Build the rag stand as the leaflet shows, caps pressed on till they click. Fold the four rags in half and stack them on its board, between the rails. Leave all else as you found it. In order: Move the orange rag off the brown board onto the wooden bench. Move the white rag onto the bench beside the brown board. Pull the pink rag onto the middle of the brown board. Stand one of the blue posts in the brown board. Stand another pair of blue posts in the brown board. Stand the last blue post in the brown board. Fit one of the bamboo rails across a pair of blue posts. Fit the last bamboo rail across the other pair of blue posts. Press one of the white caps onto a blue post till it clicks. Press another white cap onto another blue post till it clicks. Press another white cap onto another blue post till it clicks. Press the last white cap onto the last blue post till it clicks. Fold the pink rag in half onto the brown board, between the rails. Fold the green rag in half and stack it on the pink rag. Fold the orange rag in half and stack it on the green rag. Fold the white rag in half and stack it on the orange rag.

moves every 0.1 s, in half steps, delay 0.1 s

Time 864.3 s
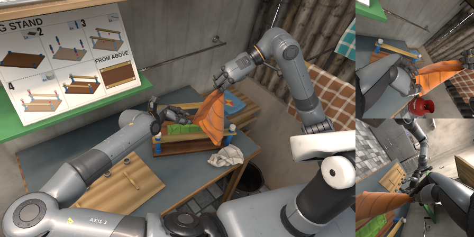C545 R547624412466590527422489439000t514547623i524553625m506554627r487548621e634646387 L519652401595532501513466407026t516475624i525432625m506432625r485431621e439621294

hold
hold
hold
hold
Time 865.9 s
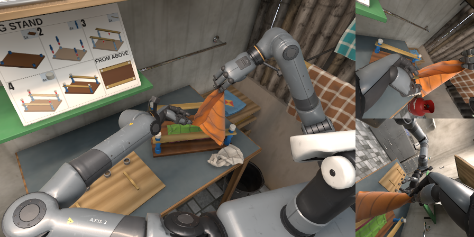C545 R547624412466590527422489439000t514547623i524553625m506554627r487548621e634646387 L519652401595532501513466407026t516475624i525432625m506432625r485431621e439621294

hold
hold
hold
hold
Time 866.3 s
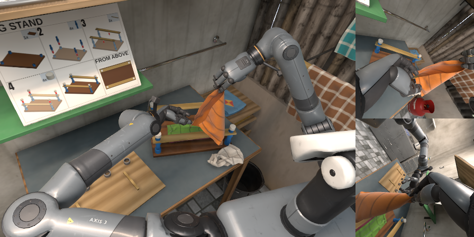C545 R547624412466590527422489439000t514547623i524553625m506554627r487548621e634646387 L519652401595532501513466407026t516475624i525432625m506432625r485431621e439621294

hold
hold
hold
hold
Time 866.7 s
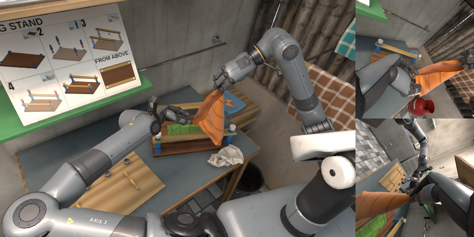C545 R547624412466590527422489439000t514547623i524553625m506554627r487548621e634646387 L519652401595532501513466407026t516475624i525432625m506432625r485431621e439621294

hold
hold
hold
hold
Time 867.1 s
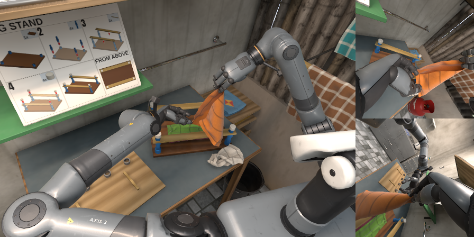C545 R547624412466590527422489439000t514547623i524553625m506554627r487548621e634646387 L519652401595532501513466407026t516475624i525432625m506432625r485431621e439621294

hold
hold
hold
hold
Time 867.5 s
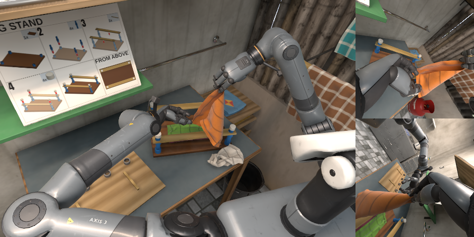C545 R547624412466590527422489439000t514547623i524553625m506554627r487548621e634646387 L519652401595532501513466407026t516475624i525432625m506432625r485431621e439621294

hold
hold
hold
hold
